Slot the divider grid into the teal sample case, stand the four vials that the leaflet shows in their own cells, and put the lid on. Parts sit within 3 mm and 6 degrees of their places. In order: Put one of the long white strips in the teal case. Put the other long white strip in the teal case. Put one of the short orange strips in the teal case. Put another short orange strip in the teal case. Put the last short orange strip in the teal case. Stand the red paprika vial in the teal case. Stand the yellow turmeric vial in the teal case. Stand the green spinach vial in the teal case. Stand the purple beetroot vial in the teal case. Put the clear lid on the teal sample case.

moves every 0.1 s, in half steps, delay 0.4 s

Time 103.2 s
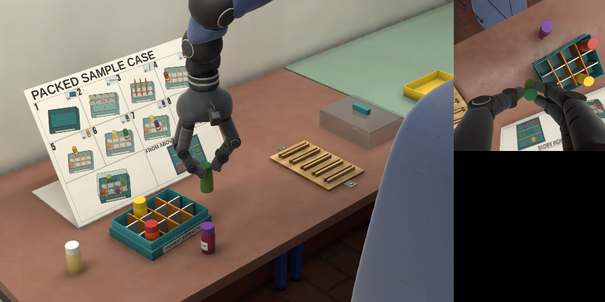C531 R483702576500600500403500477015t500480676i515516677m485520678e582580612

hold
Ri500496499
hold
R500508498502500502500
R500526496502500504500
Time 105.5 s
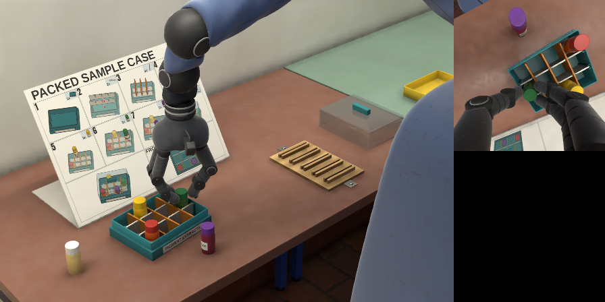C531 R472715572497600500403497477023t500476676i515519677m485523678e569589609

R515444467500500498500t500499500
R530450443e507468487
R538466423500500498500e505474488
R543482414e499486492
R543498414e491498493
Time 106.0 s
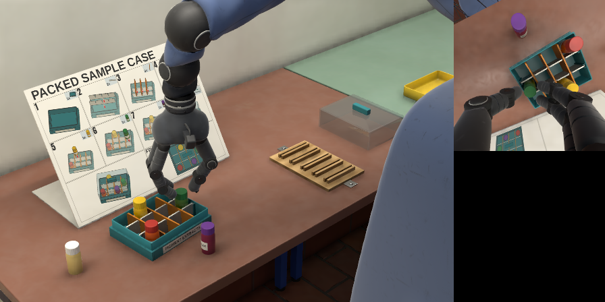C531 R472710571497600500403497477028t500475677i515524678m485525678e571586608

R540508419498500496500e485504492
R530520441
R518524462
R508516481
hold
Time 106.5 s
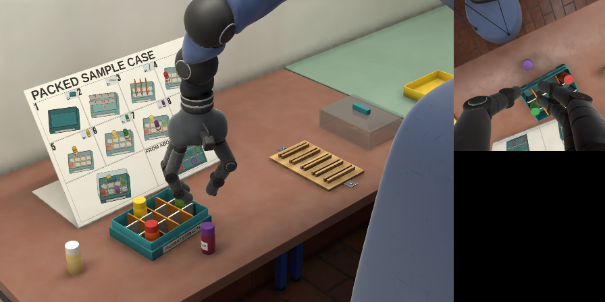C531 R483702552498600501403498477028t500474676i515525678m485525678e572579605

hold
R500498498
R500502498
R498518496
R496534496500500498500
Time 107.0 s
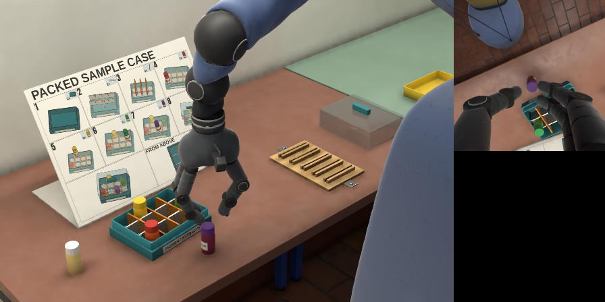C531 R488707543499600500403500477029t500474676i515525678m485525678e569582604

R496538496
R498532498
R500520498
hold
R500498496
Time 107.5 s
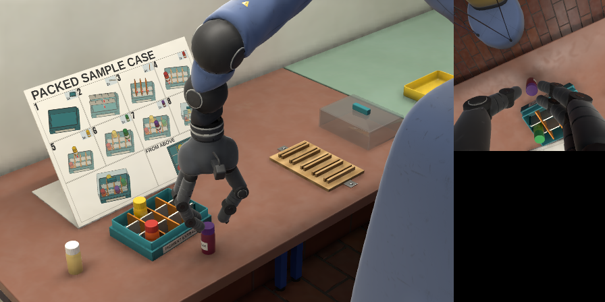C531 R487712543500600500403500477029t500474676i515525678m485525678e567585605

hold
Rt500503500i500495500m500496500
Rt500511500i500489500m500489500
Rt500503499i500497499m500497499
Rt500501500i500497500m500498500
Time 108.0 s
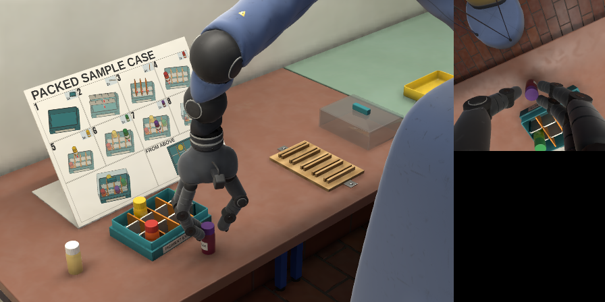C531 R487716542500600500403500477029t500474676i515525678m485525678e565588605

Rt500502499i500498499m500497499
Rt500508498i500494498m500493498
Rt500512496i500491497m500490497
Rt500512496i500491497m500490497
R500494498t500509497i500493498m500491497
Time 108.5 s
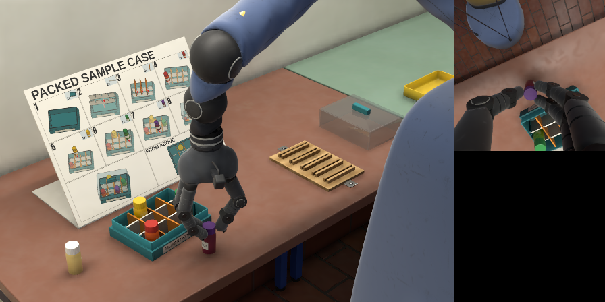C531 R487716542500600500403500477019t500478676i515519678m485520678e565588605

R498474500t500507498i500495499m500493498e510482497
R493450505e517468494
R480434520e519462492
R464432539e515466491
R451448553t500508497e507478493
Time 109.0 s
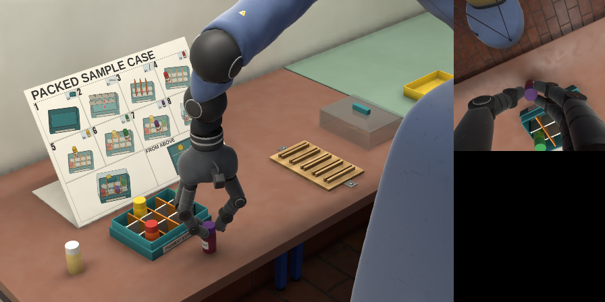C531 R487715542500600500403500477015t500481676i515516678m485519678e565588605

R446472559e495492491
R455500548i500494498m500492497e488508495
R471518529i500495498e488516501
R489516511t500509497i500494498
Rt500508497i500495498m500493498
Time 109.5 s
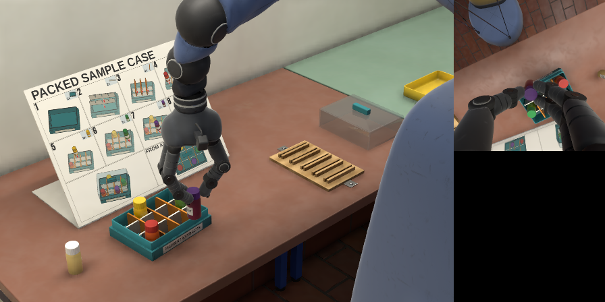C531 R478700552500600500403500477015t500480676i515516678m485519678e569579603

hold
hold
R496516498498500500500
R494536497
R496546498498500500500
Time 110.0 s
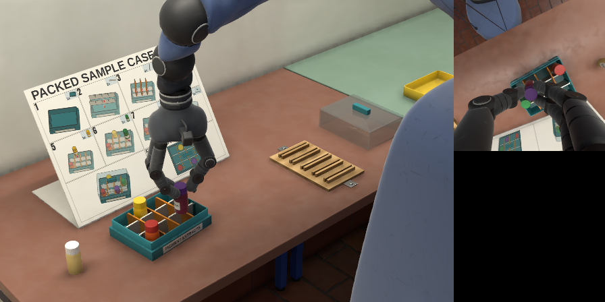C531 R473702558501600500403500477015t500480676i515516678m485519678e567581602

R500542496
R500532496
R500522496
R500512498
hold
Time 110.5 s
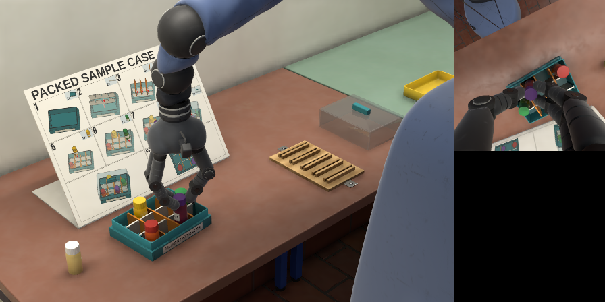C531 R472710558501600498403500477015t500481676i515516678m485519678e565586604

hold
Rt500506498m500494498
Rt500502499i500498499m500498499
Rt500499500i500501500m500501500
Rt500498500i500502500m500502500
Rt500497500i500504500m500504500
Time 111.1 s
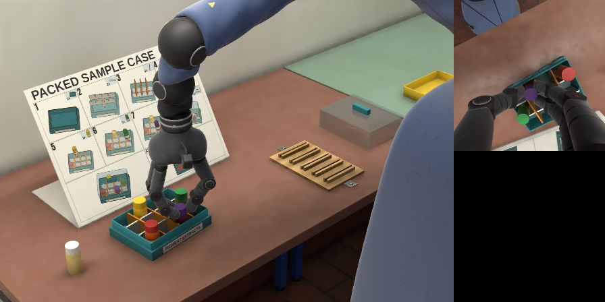C531 R473715558501600498403500477015t500481676i515516678m485519678e563590605

Rt500496500i500505500m500504500
R500498498t500496500i500507500m500504500
Ri500505500m500502500
R500494498
R500472498e508482497
R506448503e518466496
R530442525500496500500e543462510
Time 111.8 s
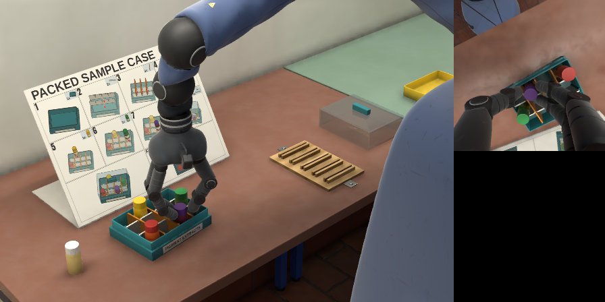C531 R473715558501600498403500477026t500475676i515522678m485524678e563590605

R553452549500492500500e568468529
R568462567500490500500e581474538
R574474569500492500500e584480540
R573480571500492498500e585484538
R574484569500490498500e583486534
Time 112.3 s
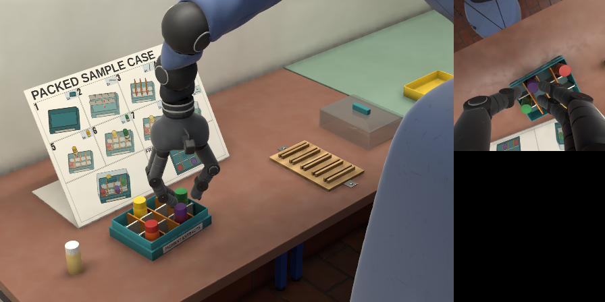C531 R474708559500600499403500476029t500474676i515525678m485525678e569583605

R574486569500490498500e583488530
R574488569500492498500e584490528
R573488571500492498500e584494526
R573490571502492498500e582494522
R573492571502492498500e582496520
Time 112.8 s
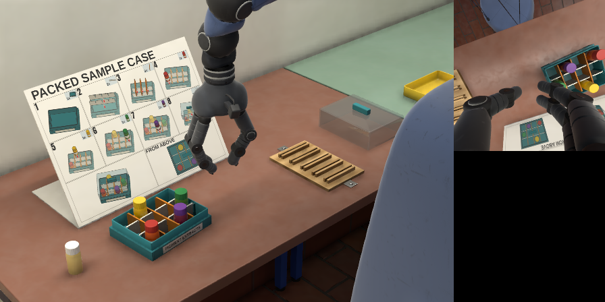C531 R495700580500600499406499467029t500474676i515525678m485525678e592577615

R572492569502492500500e583498518
R574494569502490500500e581500516
R574494569500490498500e579502512
R574496569500492498500e575504509
R573496571502492498500e576504507
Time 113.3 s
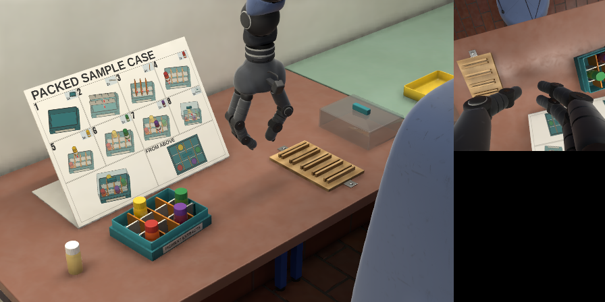C531 R515697600500600499409499460029t500474676i515525678m485525678e616574622

R571496571502492498500e574504505
R574500569502492498500e572508505
R574500569502492500500e570510503
R573500571500492500500e568510501
R573502571500490498500e564512500
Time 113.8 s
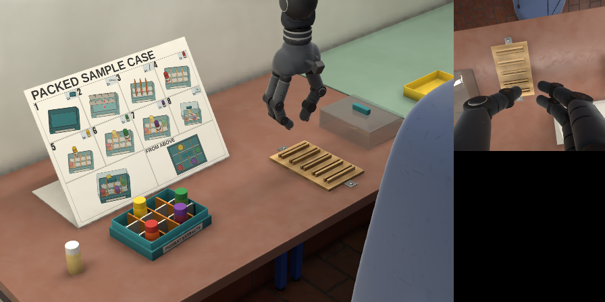C531 R536696620500600499412499452029t500474676i515525678m485525678e639574625

R574504569502490498500e560512500
R574506569502492498500e558514500
R572508569502492498500e554516499
R570514567502492500500e550520499
R566518565502492500500e544520500
